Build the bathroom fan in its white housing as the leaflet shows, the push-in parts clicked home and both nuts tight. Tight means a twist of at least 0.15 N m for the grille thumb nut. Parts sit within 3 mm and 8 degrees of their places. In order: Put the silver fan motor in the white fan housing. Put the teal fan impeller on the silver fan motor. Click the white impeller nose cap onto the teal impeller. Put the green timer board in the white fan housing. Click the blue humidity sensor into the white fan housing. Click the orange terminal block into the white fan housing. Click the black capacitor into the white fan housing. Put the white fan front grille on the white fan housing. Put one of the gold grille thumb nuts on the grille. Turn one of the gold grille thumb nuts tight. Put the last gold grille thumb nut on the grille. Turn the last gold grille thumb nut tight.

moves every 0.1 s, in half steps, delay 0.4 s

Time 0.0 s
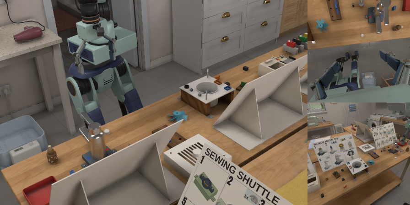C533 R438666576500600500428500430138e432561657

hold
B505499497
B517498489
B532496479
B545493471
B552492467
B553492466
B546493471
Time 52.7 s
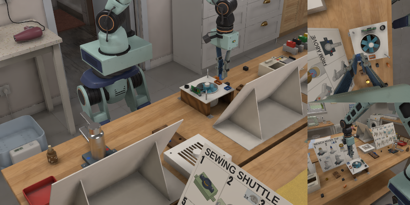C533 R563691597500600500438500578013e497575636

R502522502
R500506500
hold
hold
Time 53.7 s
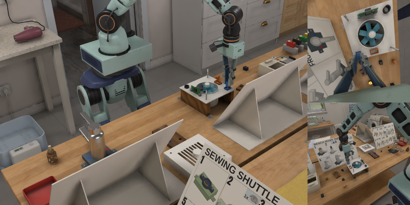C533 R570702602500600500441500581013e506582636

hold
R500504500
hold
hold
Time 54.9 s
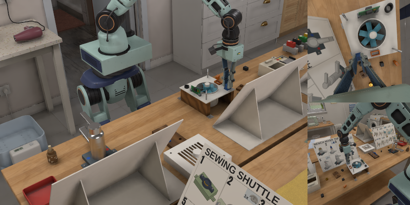C533 R569705602501600500441501581013e507583636

hold
R500500500
hold
hold
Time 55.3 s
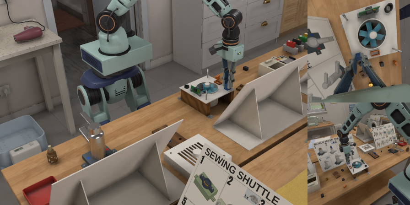C533 R569705602500600500441500581013e507583636

hold
R500500500500500500511
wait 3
R500492502
R498472504
R498458518500498500500
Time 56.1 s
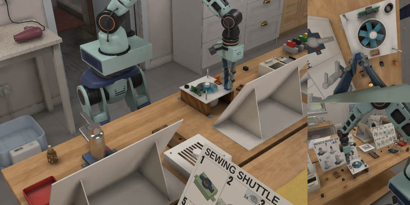C533 R569705602500600500441500581016e507583636

R497464545500492500500
R496480569500486500500
R494498585500482502500
R495508595500480502500
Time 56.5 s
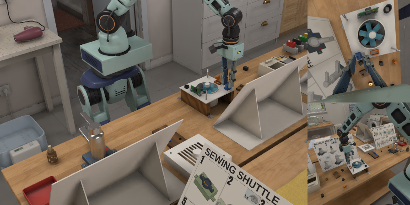C533 R569704602500600500441500581024e506582636

R495512597500480500500
R493512595500480500500
R493510595502480502500
R494514593502480502500
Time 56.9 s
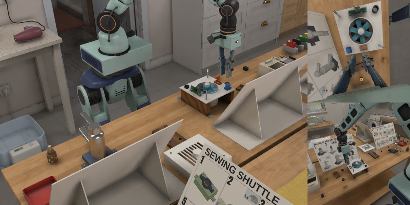C533 R568698615500600500434500575024e502577643

R494522587500480500500
R494534573500484500500
R497550545
R498554520502498500500
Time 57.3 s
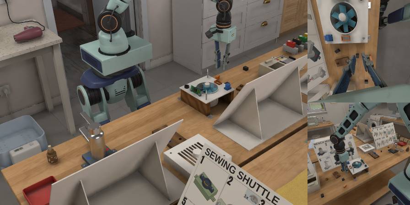C533 R567700634500600500424501565024e500575651

R499546508
R500530502
R500514500
hold
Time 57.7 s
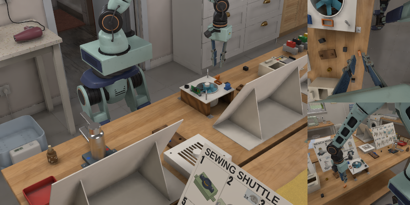C533 R566706652500600499417500555024e503577657

hold
R500500500
R500508500
R502524500500498500500
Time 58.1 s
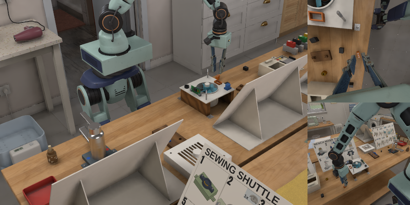C533 R566715653500600500416500555024e507581657

R504536502
R504536502
R502526500
R500512500
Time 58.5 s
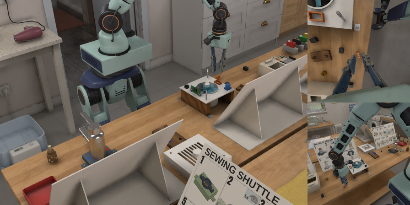C533 R566716653500600500416500555024e507581657

hold
hold
R500500500500500500476
hold
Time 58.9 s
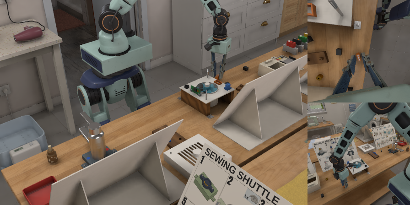C533 R567723653500600500416500554024e511585657

hold
hold
hold
hold
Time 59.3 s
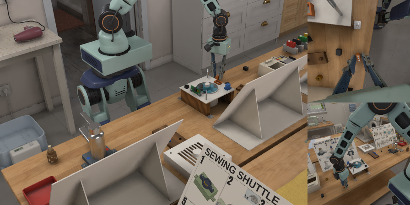C533 R567723653500600500416500554024e511585657

hold
hold
R500478500
R500452498
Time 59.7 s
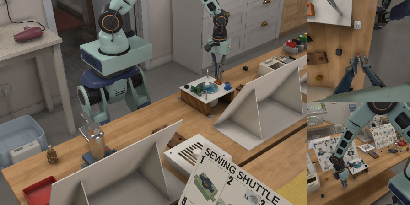C533 R567723653500600500416500554011e511585657

R499430490
R498426482
R498438478500498502500
R495456476500494502500
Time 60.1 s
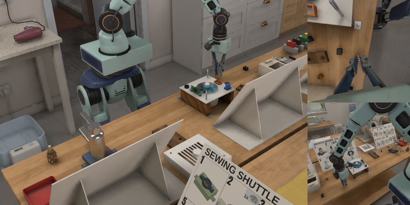C533 R567720653500600500416500554011e510584657

R498474478500486500500
R498482482500478500500
R496486480500470500500
R497484476500466500500
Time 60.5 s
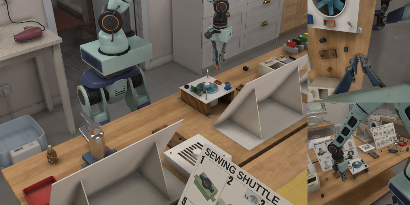C533 R566706650500600500415500553011e502577655

R497486472500466500500
R497488470500466500500
R494490468500466500500
R494492466500464500500
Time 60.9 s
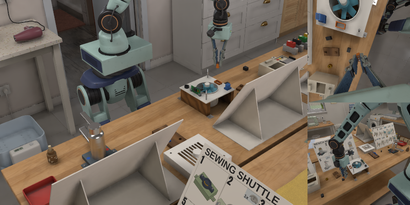C533 R565701645500600501407500536011e499574652

R494494462500466500500
R496496462500464500500
R496496462500464500500
R496498464500466500500
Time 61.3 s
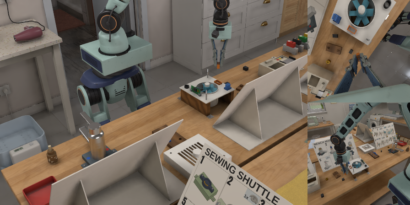C533 R564699638500600500401500511011e497573648

R496498466500466500500
R494498468500464500500
R495500472500464500500
R495502474500466500500
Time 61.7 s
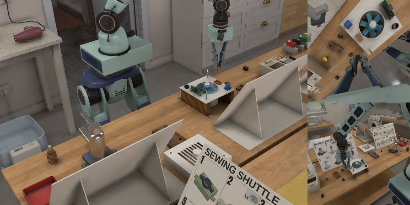C533 R563698631500600501401500486011e496573642

R497502476500468500500
R498502480500474500500
R496506478500482500500
R495510474500490500500
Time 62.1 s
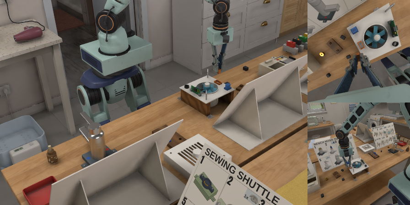C533 R562698624500600501408500461011e495573638

R495518476500496500500
R498524482
R499516490
hold
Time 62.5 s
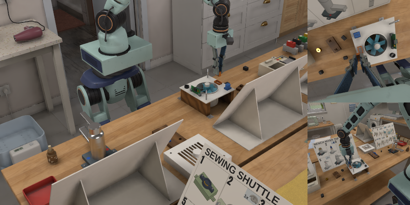C533 R561699618500600501418500442011e494574634

hold
R500500500
hold
R500502500
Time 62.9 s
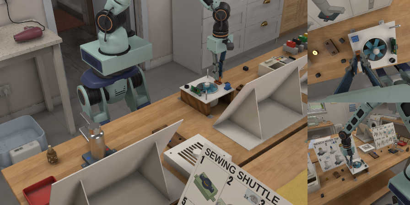C533 R561702615500600501419500441011e496576632

R502504500
R502506498
R504508498
R502508498
R500508500
hold
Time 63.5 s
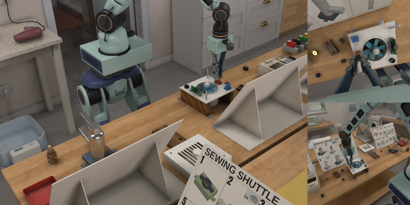C533 R561703615500600501419500441011e496576632

R500502500
hold
hold
R500514500
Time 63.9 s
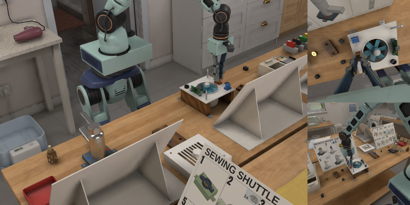C533 R561705615500600501419500441011e497577631

R500524500
R500520500
hold
R500508500
R500500500
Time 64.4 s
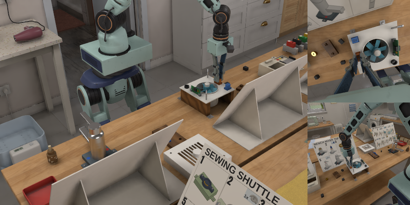C533 R561706615500600500419500441011e498577631

R500498500
hold
hold
R500498500500500500511
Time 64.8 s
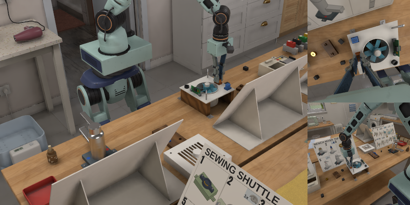C533 R561706615500600500419500442011e498577631

hold
hold
hold
R500488498
R498466498
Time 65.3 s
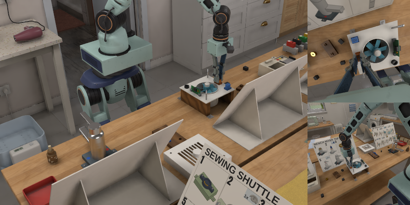C533 R561706615500600500419500442012e498577631

R491444489500500500504
R477432474
R461440454500504500500
R442466436500508500500
